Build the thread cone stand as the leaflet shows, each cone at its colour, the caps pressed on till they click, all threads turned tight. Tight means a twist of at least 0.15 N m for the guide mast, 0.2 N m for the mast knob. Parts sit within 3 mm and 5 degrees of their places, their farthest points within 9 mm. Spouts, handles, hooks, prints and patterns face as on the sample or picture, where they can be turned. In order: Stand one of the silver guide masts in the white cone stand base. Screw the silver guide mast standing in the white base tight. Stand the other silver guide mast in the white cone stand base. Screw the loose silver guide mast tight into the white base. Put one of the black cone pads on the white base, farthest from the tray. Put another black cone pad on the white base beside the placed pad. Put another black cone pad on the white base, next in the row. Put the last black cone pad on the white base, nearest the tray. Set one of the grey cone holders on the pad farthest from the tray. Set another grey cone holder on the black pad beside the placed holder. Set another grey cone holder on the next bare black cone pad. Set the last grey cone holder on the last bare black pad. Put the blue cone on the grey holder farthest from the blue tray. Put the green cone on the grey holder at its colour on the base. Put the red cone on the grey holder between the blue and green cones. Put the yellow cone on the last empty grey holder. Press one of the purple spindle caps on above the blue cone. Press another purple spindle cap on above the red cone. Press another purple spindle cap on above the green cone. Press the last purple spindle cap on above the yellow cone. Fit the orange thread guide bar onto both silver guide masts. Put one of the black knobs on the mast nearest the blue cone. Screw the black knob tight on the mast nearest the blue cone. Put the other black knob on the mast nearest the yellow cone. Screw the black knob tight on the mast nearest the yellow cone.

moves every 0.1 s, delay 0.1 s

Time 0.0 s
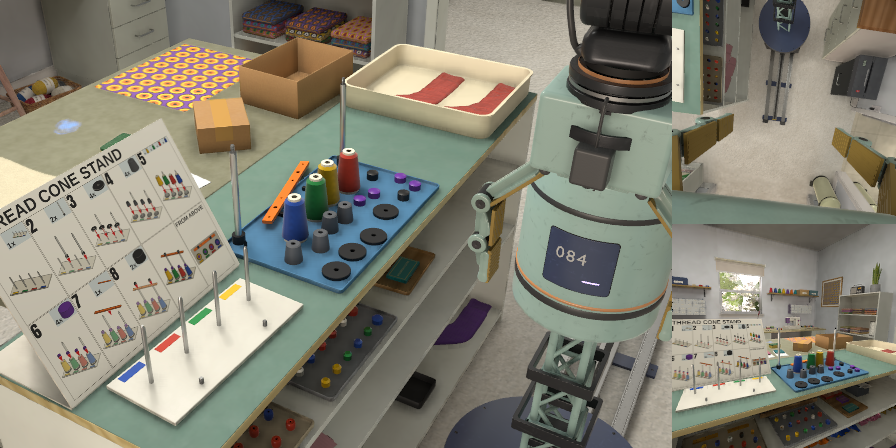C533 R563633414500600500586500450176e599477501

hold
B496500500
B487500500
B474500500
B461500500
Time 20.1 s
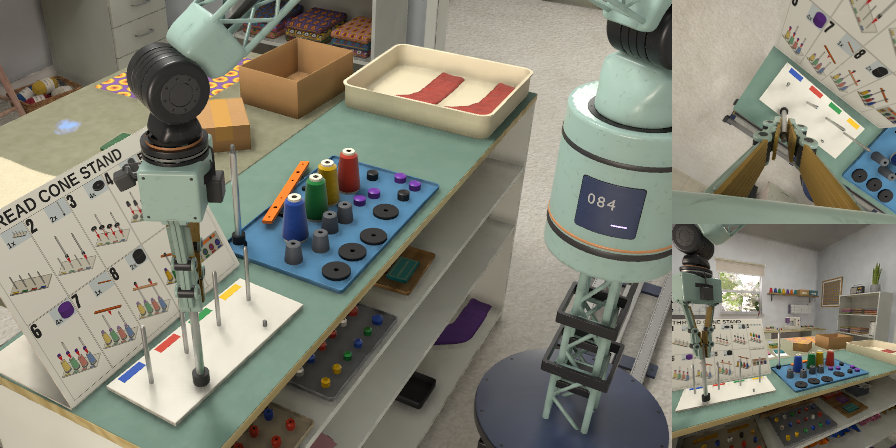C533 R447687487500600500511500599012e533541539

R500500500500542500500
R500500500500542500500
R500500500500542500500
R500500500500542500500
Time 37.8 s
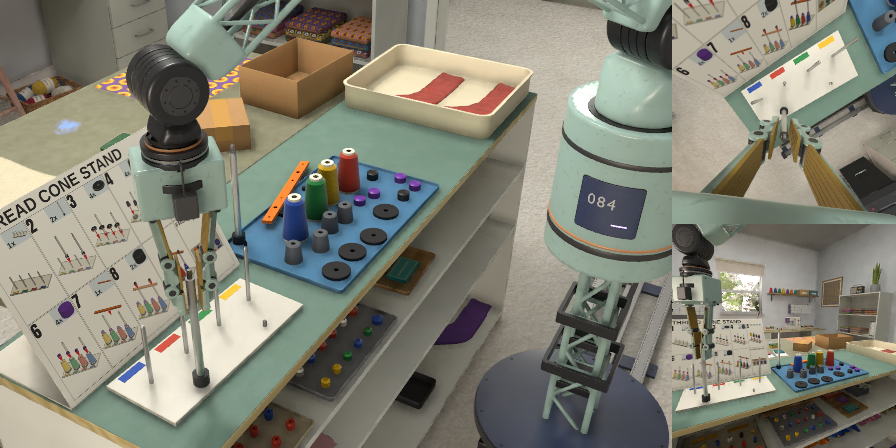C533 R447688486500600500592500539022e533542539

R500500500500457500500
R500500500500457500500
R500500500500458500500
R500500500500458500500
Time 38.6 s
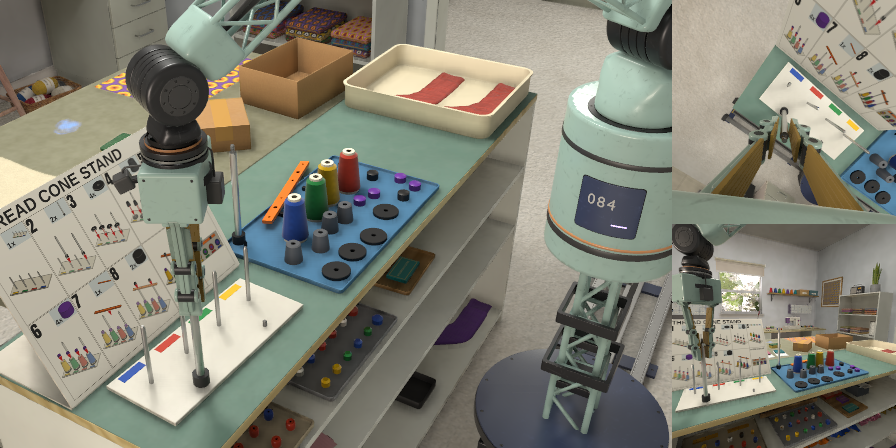C533 R447688486500600500494500600022e533542539

R500500500500479500500
R500500500500488500500
R500500500500495500500
hold
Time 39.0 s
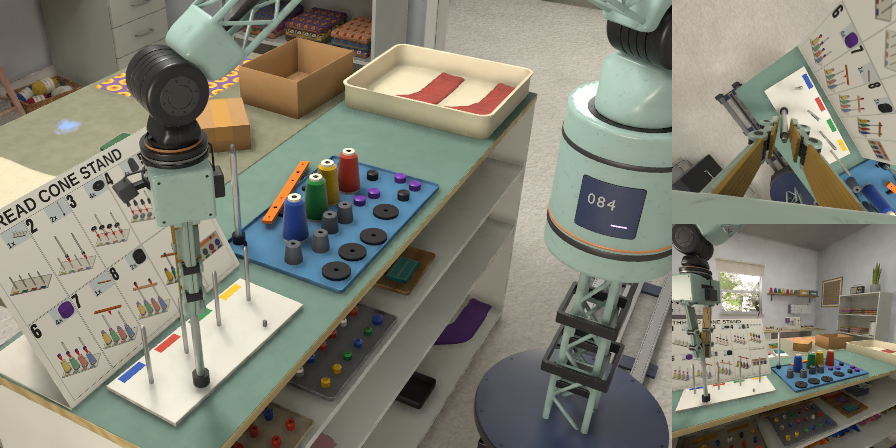C533 R447688486500600500467500594022e533542539

R500500500500500500500
hold
R500500500500500500478
hold
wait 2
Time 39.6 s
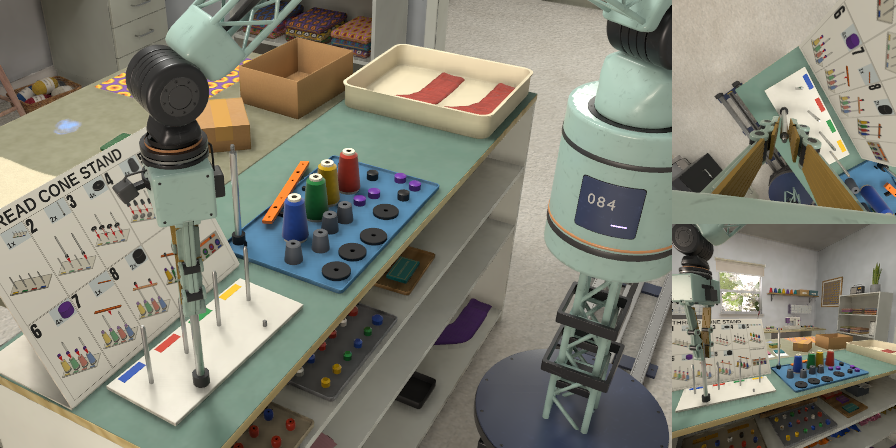C533 R447688486500600500467500594020e533542539

hold
hold
R500499500500503500500
R500499500500517500500
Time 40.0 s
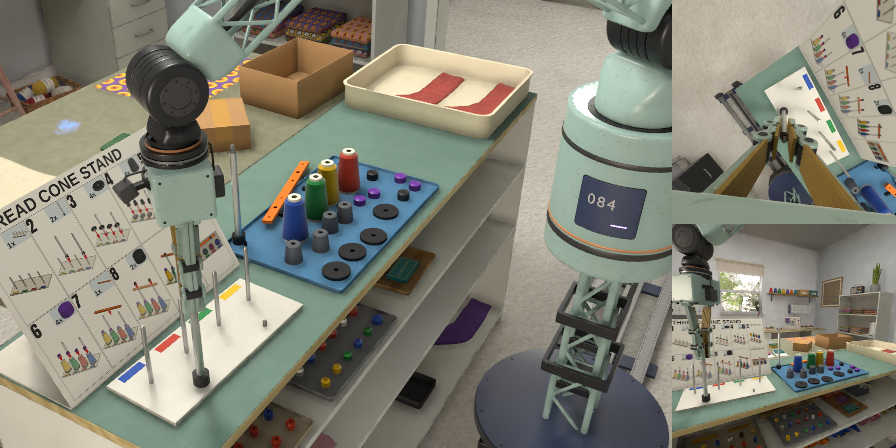C533 R447688487500600500467500594012e533542539

R500500500500533500500
R500500500500541500500
R500499500500542500500
R500499500500542500500
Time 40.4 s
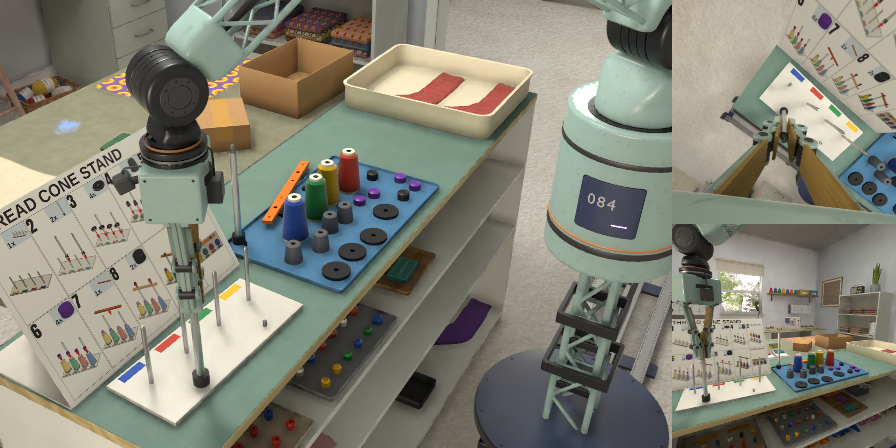C533 R447688487500600500506500600012e533542539

R500500500500543500500
R500499500500543500500
R500499500500542500500
R500499500500542500500
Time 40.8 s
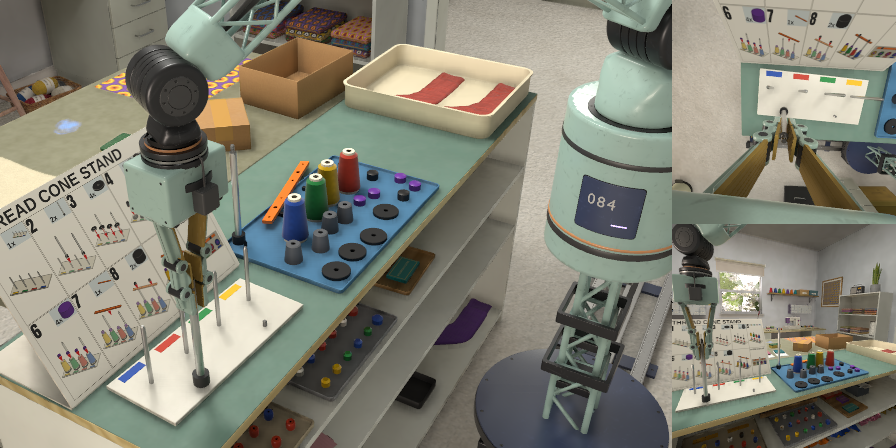C533 R447688487500600500563500578012e533542539

R500499500500542500500
R500500500500543500500
R500500500500543500500
R500499500500542500500
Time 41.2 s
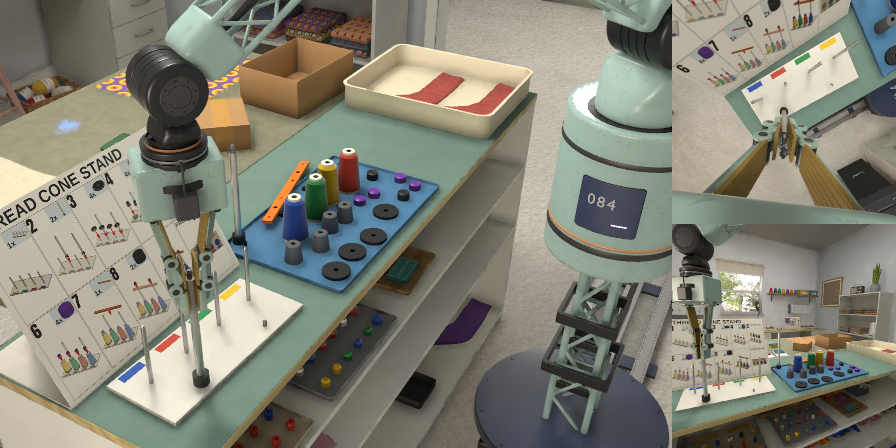C533 R447688487500600500596500527012e533542539

R500499500500542500500
R500499500500542500500
R500500499500543500500
R500500499500543500500
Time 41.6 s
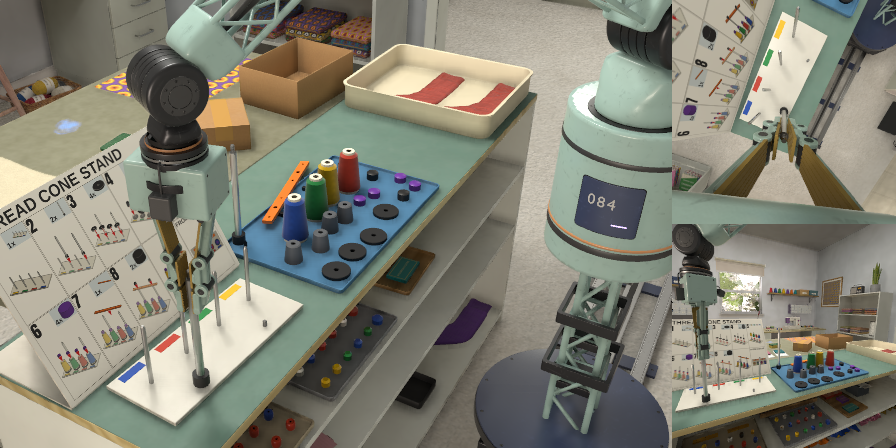C533 R447688487500600500594500466012e533542539

R500500500500542500500
R500500500500542500500
R500499500500542500500
R500499500500543500500
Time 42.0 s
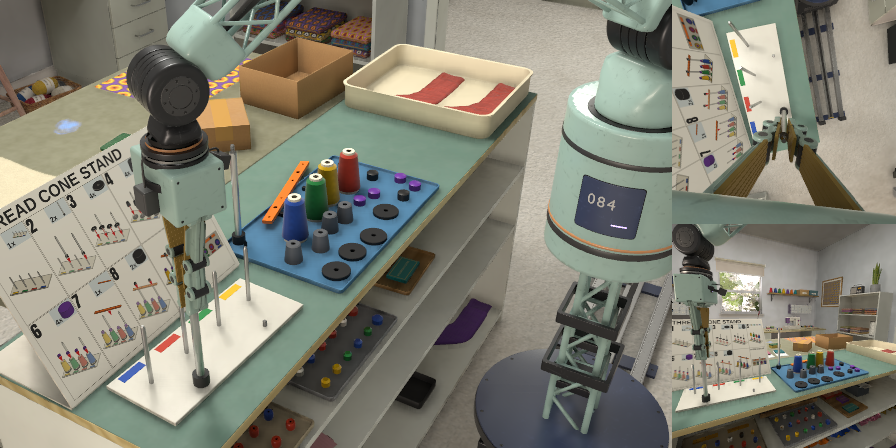C533 R447688487500600500563500422012e533542539

R500500500500543500500
R500499500500543500500
R500499500500542500500
R500499500500542500500
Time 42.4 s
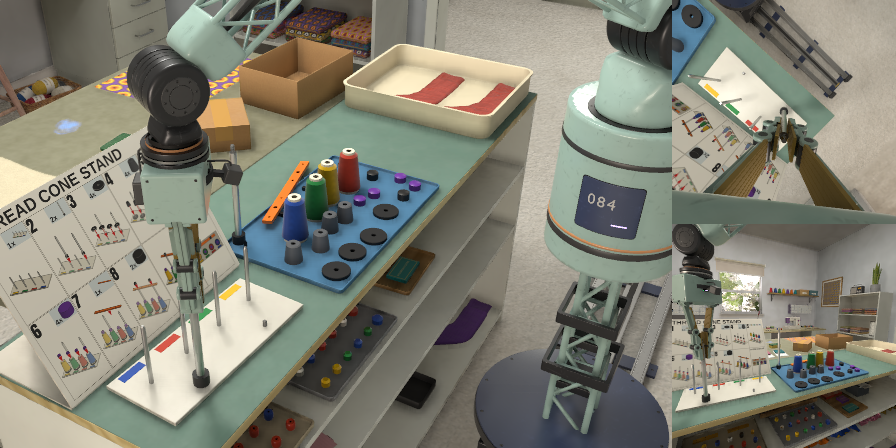C533 R447688487500600500498500400012e533542539

R500499500500542500500
R500500500500542500500
R500500500500543500500
R500500500500543500500
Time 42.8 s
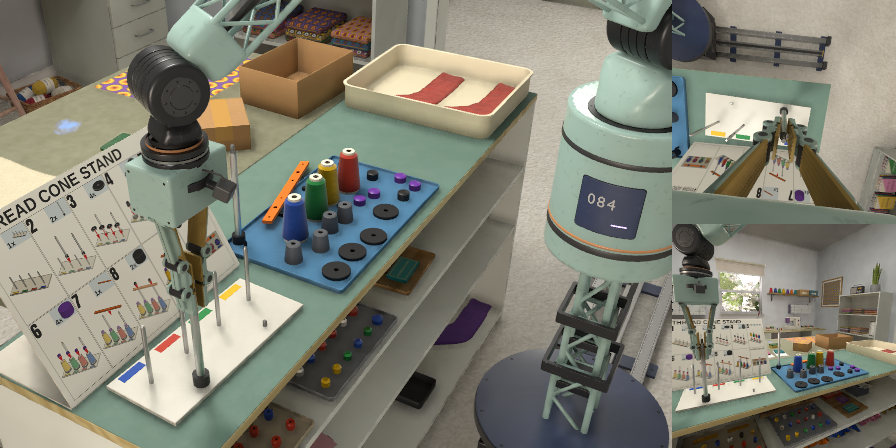C533 R447688487500600500447500415012e533542539

R500499500500542500500
R500499500500542500500
R500500500500543500500
R500500500500543500500
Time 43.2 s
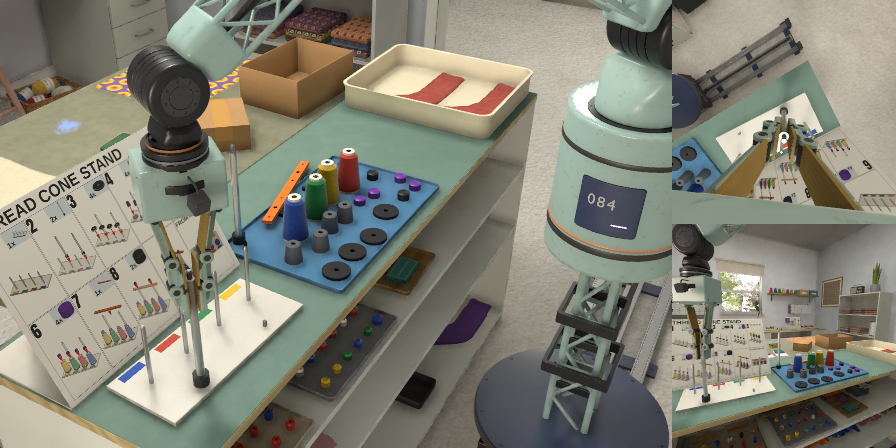C533 R447688487500600500405500469012e533542539

R500500500500542500500
R500500500500542500500
R500499500500541500500
R500500500500536500500
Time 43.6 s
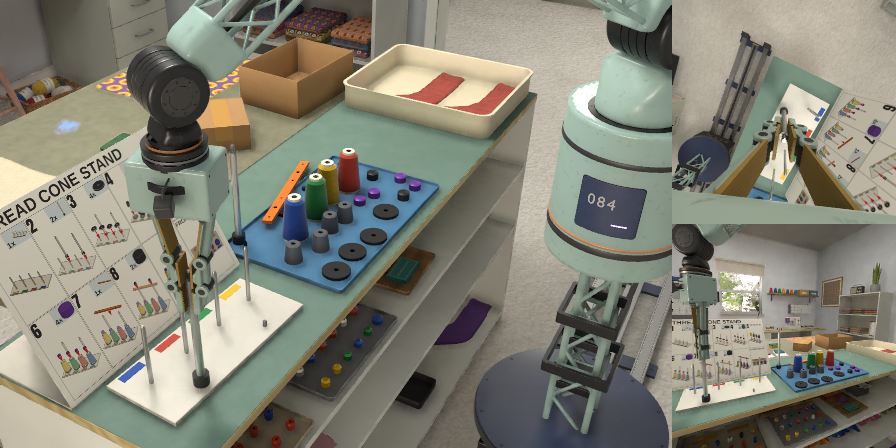C533 R447688487500600500405500531012e533542539

R500500500500530500500
R500499500500521500500
R500499500500513500500
R500499500500506500500
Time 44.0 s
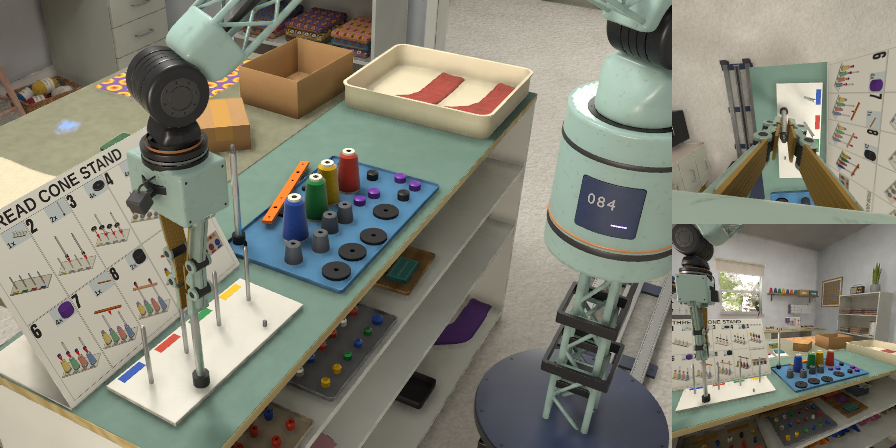C533 R447688487500600500427500568012e533542539

hold
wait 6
R500498500500500500510
hold
hold
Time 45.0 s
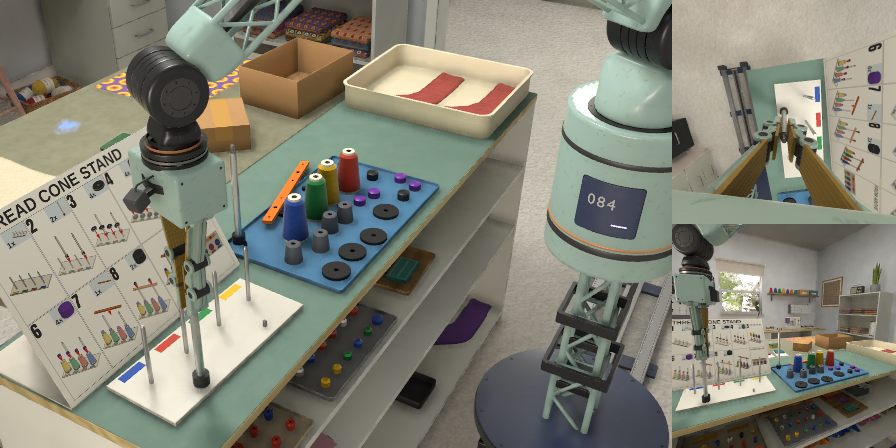C533 R447688487500600500431500572012e533542539

hold
R500501500
hold
R500500500500491500500
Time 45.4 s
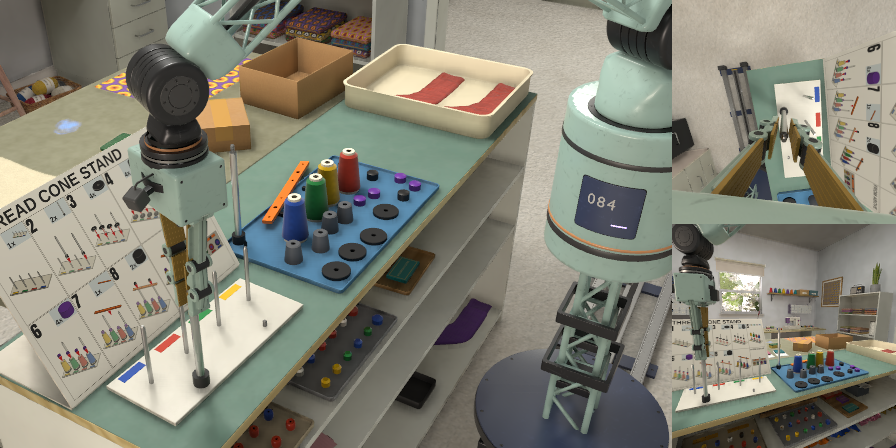C533 R447688486500600500431500572022e533542539

R500500500500474500500
R500500500500462500500
R500500500500458500500
R500500500500457500500
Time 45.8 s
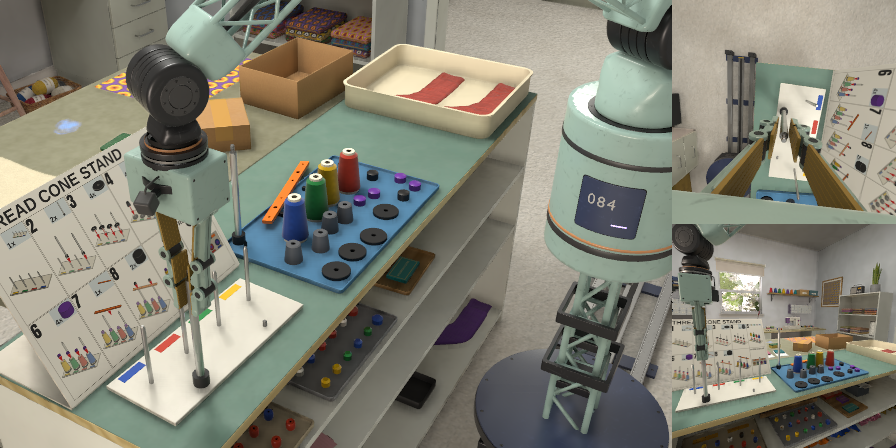C533 R447688486500600500412500547022e533542539

R500500500500457500500
R500501500500458500500
R500500500500458500500
R500500500500458500500
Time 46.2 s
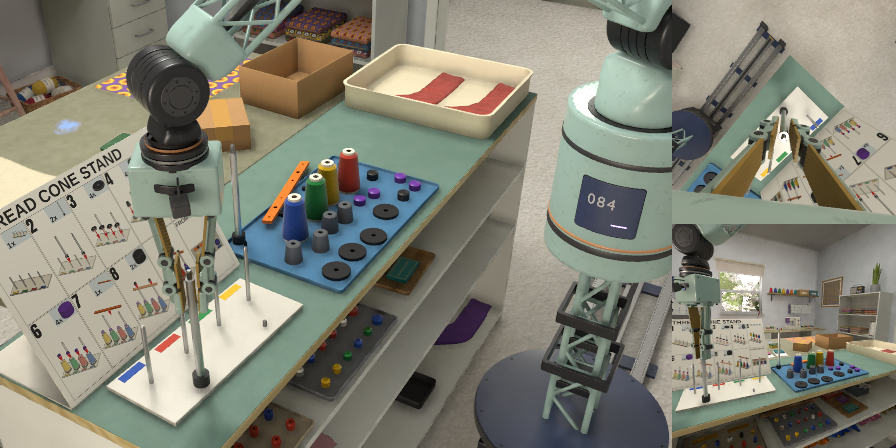C533 R447688486500600500401500487022e533542539

R500500500500458500500
R500500500500457500500
R500499500500457500500
R500500500500458500500
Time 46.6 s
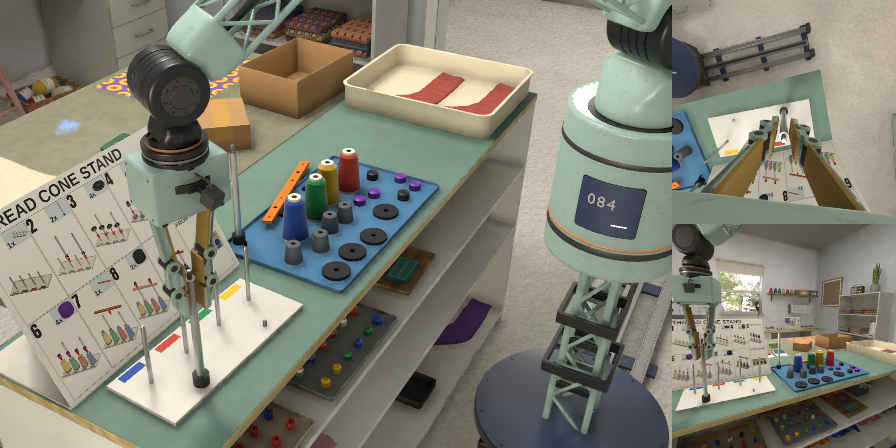C533 R447688486500600500422500438022e533542539

R500500500500458500500
R500500500500458500500
R500500500500458500500
R500500500500458500500
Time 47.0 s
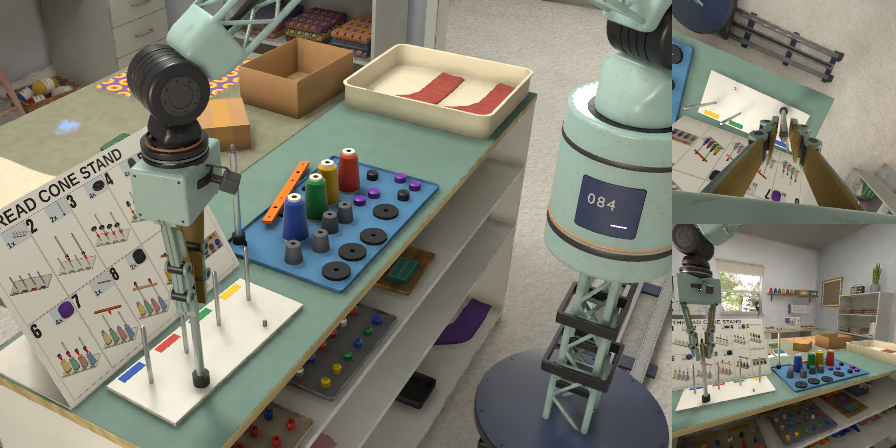C533 R447688486500600500480500402022e533541539

R500500500501457500500
R500500500501457500500
R500500500500458500500
R500500500500458500500
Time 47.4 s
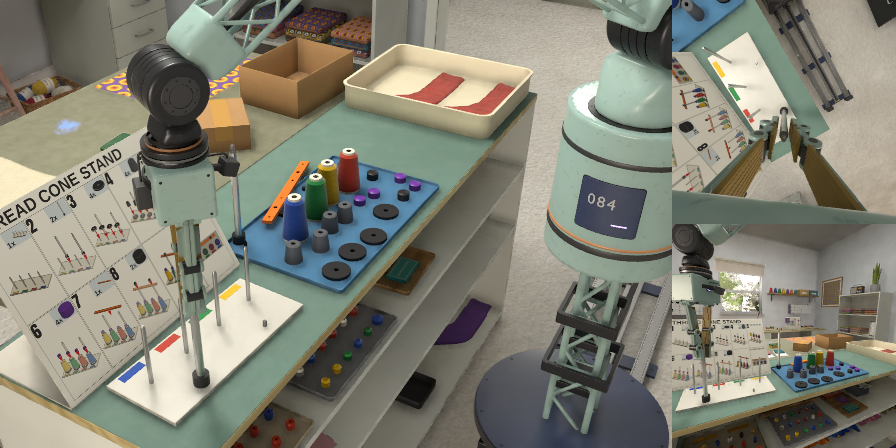C533 R447688486500600500541500409022e533542539

R500500500500458500500
R500500500500457500500
R500500500500457500500
R500500500500458500500
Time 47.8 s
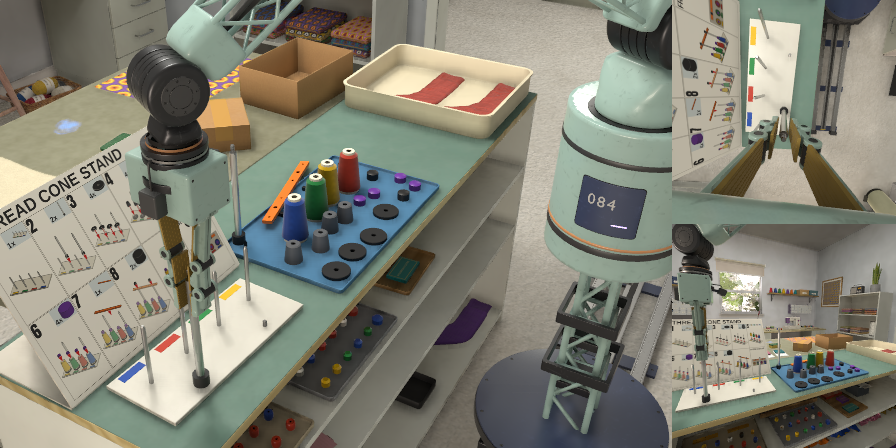C533 R447688486500600500587500450022e533542539

R500500500500458500500
R499501500500458500500
R500499500500458500500
R500500500500458500500
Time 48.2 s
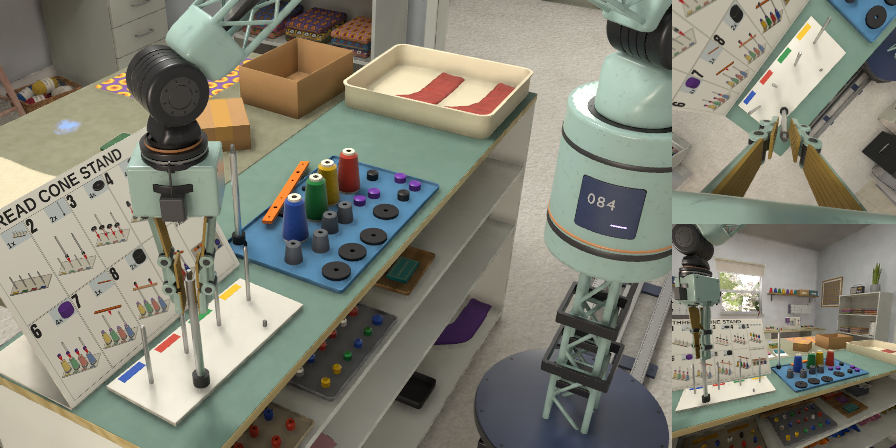C533 R447688486500600500600500510022e533542539

R500500500500457500500
R500500500500457500500
R500500500500458500500
R500500500500458500500
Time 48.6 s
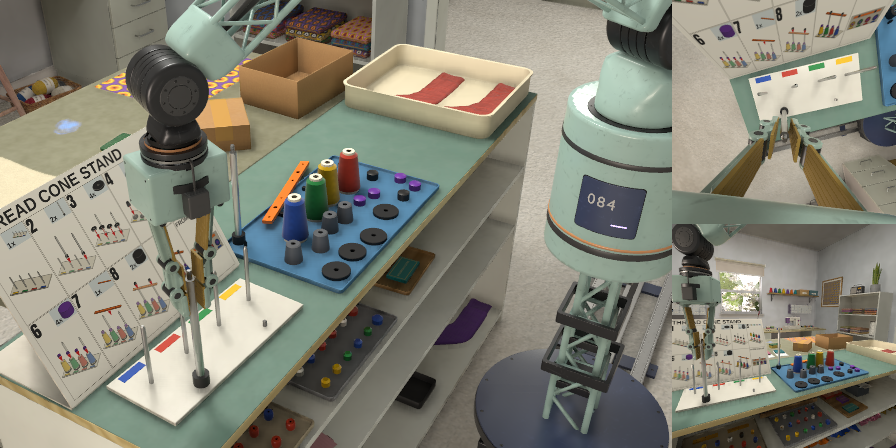C533 R447688486500600500575500566022e533542539

R500500500500458500500
R500500500500458500500
R500500500500457500500
R500500500500461500500
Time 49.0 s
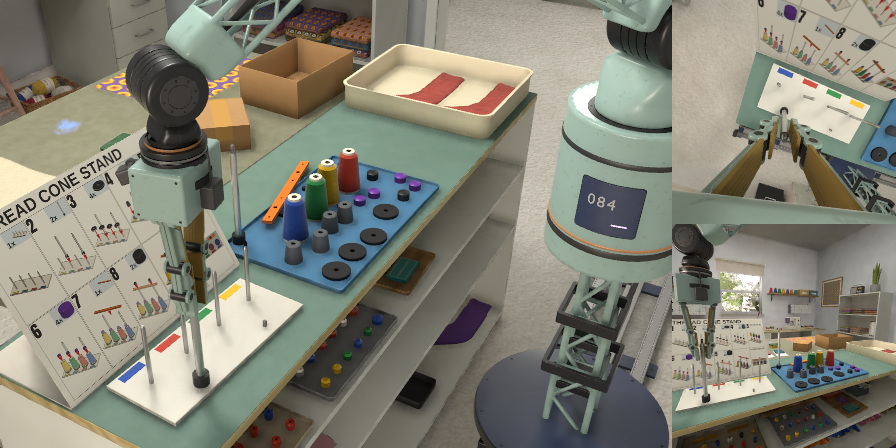C533 R447688486500600500523500597022e533542539

R500500500500467500500
R500500500500475500500
R500500500500483500500
R500500500500491500500
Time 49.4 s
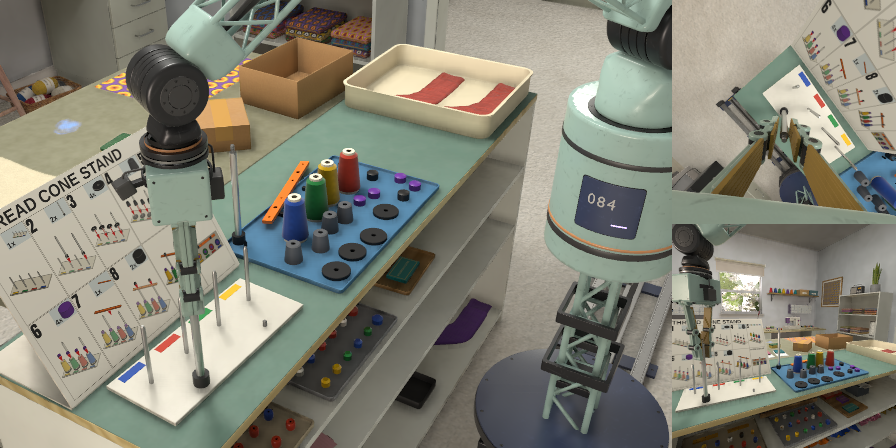C533 R447688486500600500478500598022e533542539

hold
hold
hold
hold
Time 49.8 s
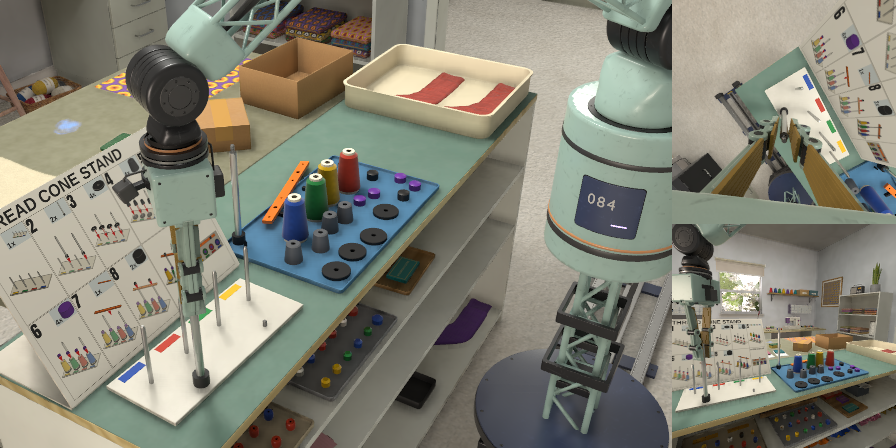C533 R447688486500600500467500594022e533542539

hold
R500501500
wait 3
R500500500500500500478
hold
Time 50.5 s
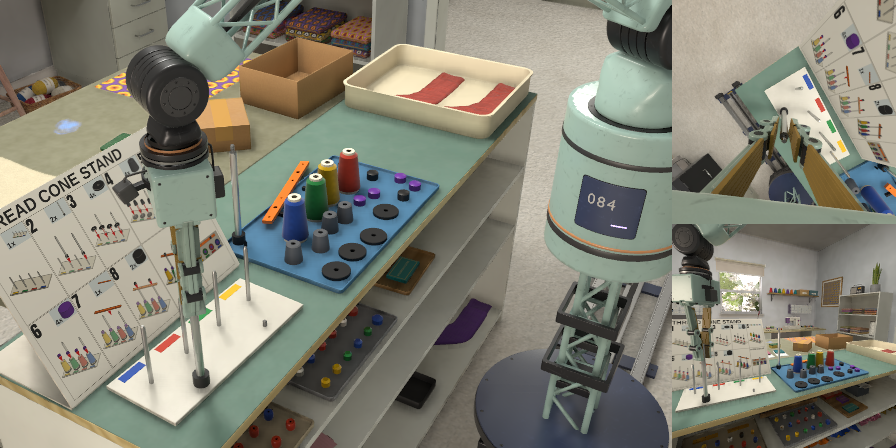C533 R447688486500600500467500594022e533542539

hold
hold
hold
hold
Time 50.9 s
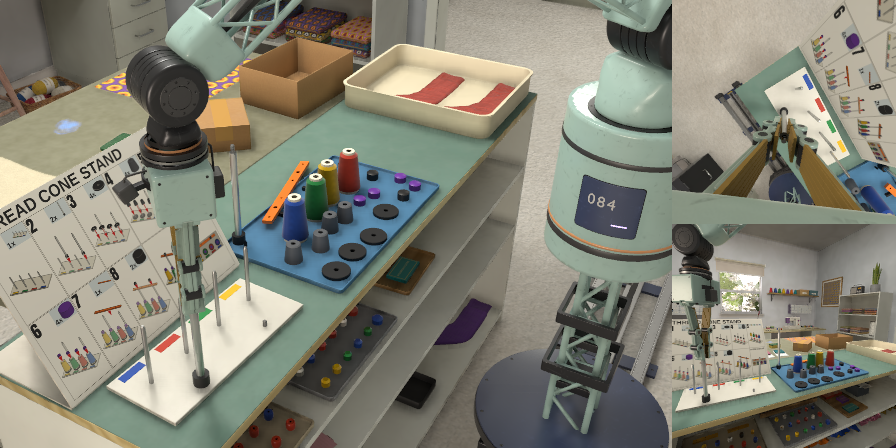C533 R447688486500600500467500594012e533542539

R500499500500503500500
R500499500500517500500
R500499500500533500500
R500499500500541500500
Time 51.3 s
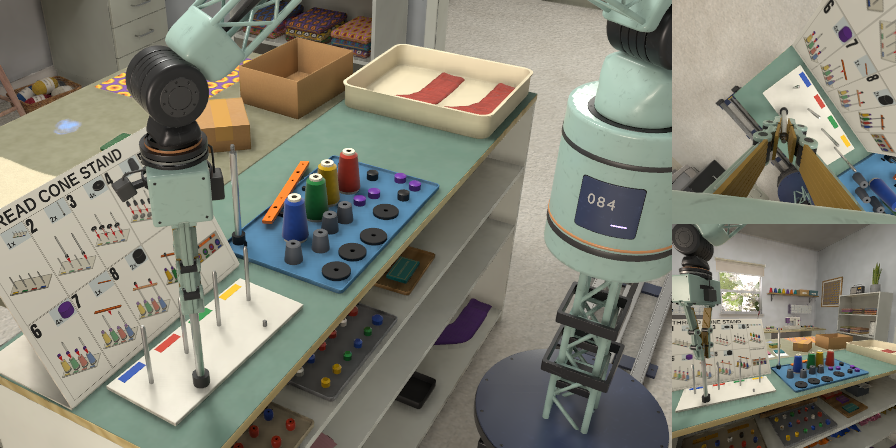C533 R447688486500600500476500597012e533542539

R500499500500542500500
R500499500500542500500
R500499500500542500500
R500499500500542500500
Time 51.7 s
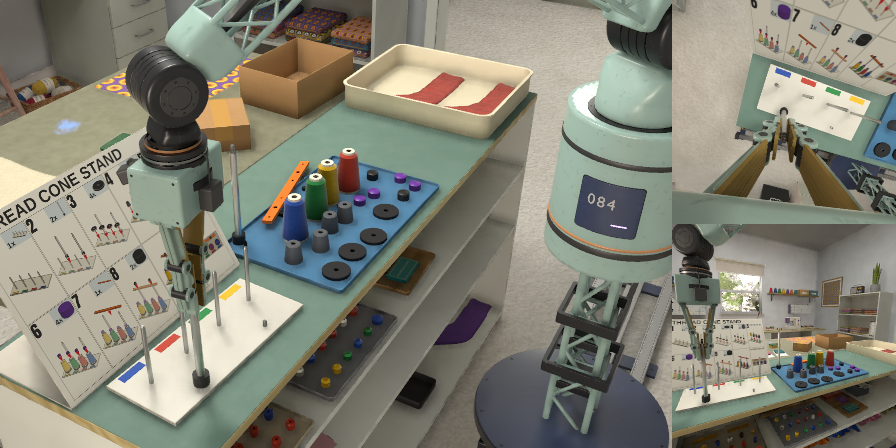C533 R447688487500600500543500590012e533542539

R500499500500543500500
R500499500500543500500
R500499499500542500500
R500499499500542500500
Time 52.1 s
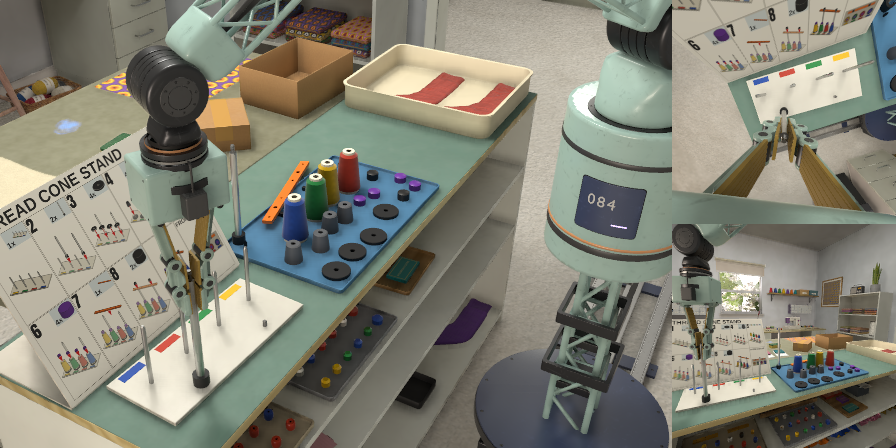C533 R447688487500600500587500548012e533542539

R500499499500543500500
R500499500500543500500
R500499500500542500500
R500499499500542500500
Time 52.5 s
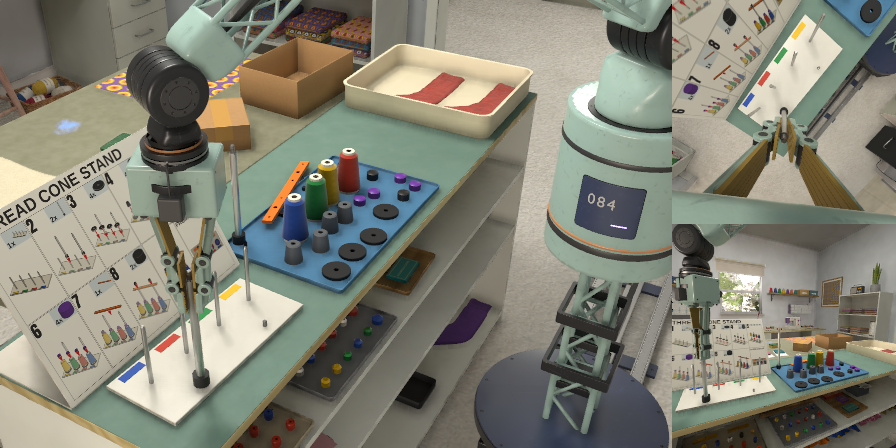C533 R447688487500600500600500496012e533542539

R500499499500542500500
R500499499500542500500
R499499499500543500500
R499499500500543500500
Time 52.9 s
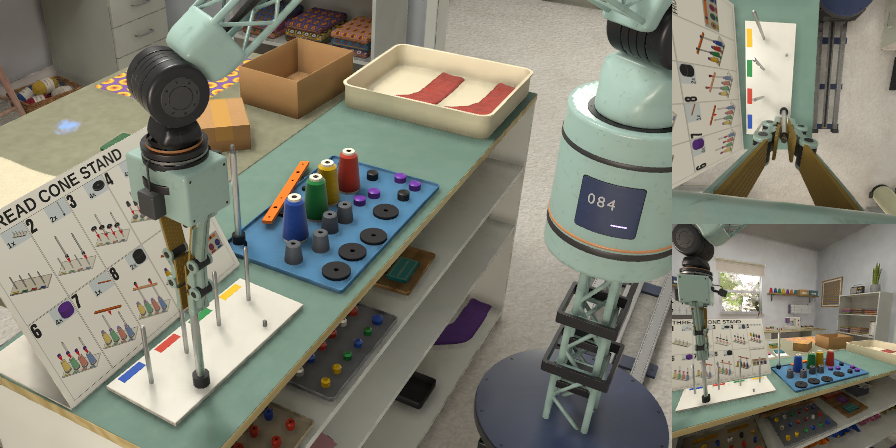C533 R447688487500600500579500439012e533542539

R499499500500542500500
R499499499500542500500
R500499499500542500500
R499499500500543500500
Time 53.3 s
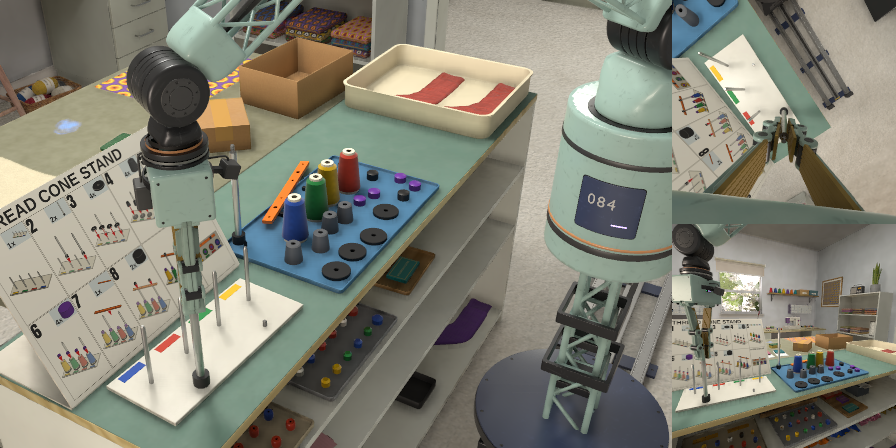C533 R447688487500600500521500402012e533542539

R499499500500543500500
R499499500500543500500
R499499500500542500500
R499499500500542500500
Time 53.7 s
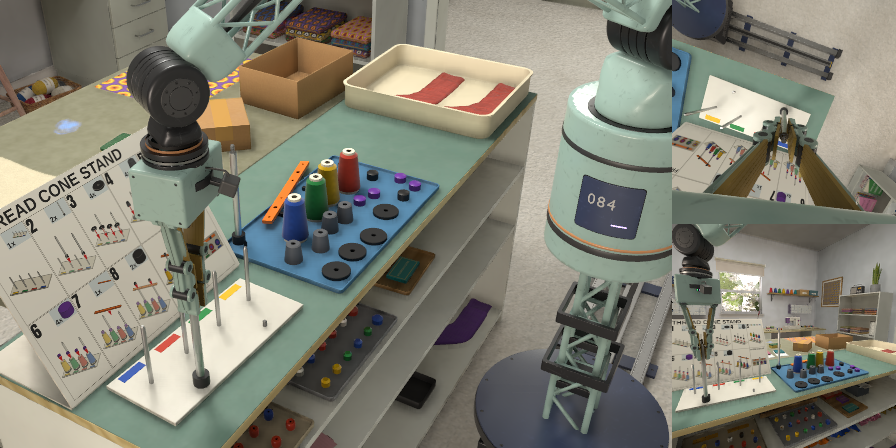C533 R447688486500600500467500405012e533542539

R499499500500542500500
R499499500500542500500
R500499500500543500500
R500499500500543500500
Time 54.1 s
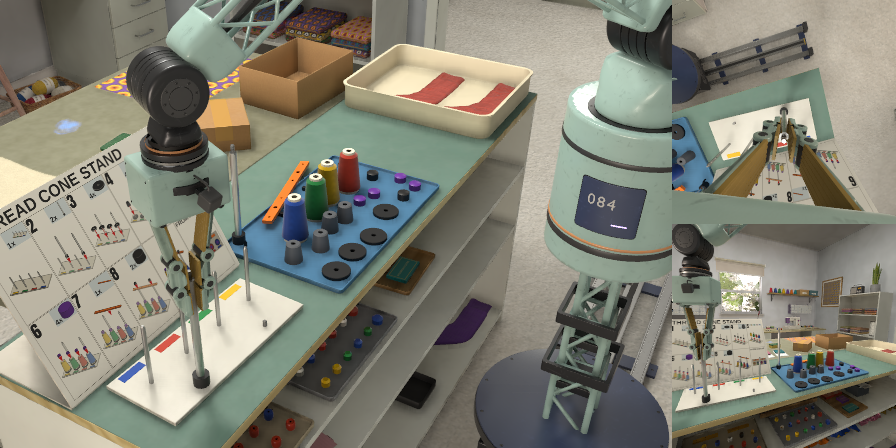C533 R447688486500600500414500448012e533542539

R500499500500542500500
R499499500500542500500
R500499501500543500500
R500499501500543500500
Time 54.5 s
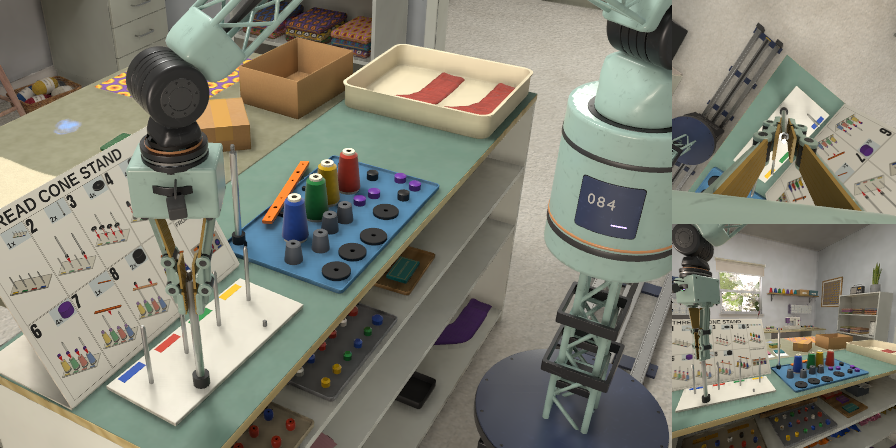C533 R447688486500600500400500508012e533542539

R500499500500541500500
R500499500500536500500
R500499500500529500500
R500499500500521500500
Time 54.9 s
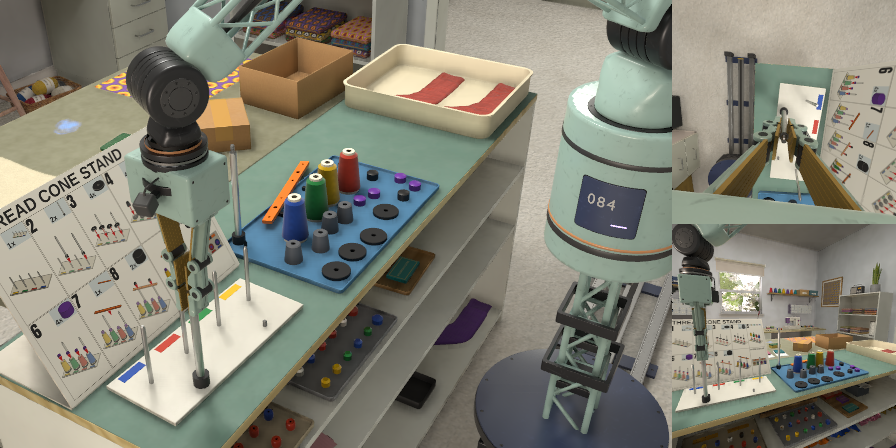C533 R447688486500600500420500560012e533542539

R500499500500513500500
R500499500500506500500
hold
hold
